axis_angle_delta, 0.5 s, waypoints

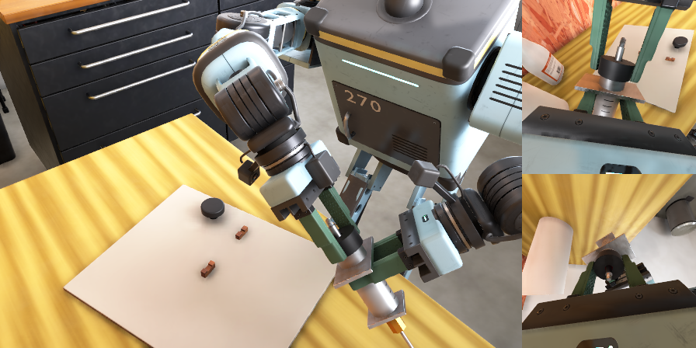R 577 190 206, -5 69 -72, -96 -24 -16, 46. L 577 220 170, 57 -58 -58, -82 -43 -37, 38. Base. Camera 947 381 648, -58 -51 -63, -66 75 -1

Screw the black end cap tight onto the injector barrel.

right position: 0.1 -0.2 0.2; rotation: -0.05 0.69 -0.72 42.3; gripper: 3.8
left position: -0.1 0.0 0.2; rotation: 0.78 -0.35 0.52 0.7; gripper: 2.8
base: 0.0 0.0 0.0
